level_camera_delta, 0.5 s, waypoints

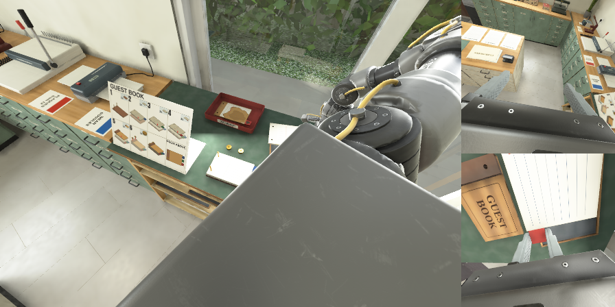R 367 657 486, 0 100 0, 17 0 98, 29. L -641 127 -236, -75 56 36, 44 0 90, 110. Base. Head -46 56. Camera 753, 0 83 56, 100 0 0

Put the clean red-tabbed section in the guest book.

R315499406500515501471 L500500500500500500500 B500500500 E501500
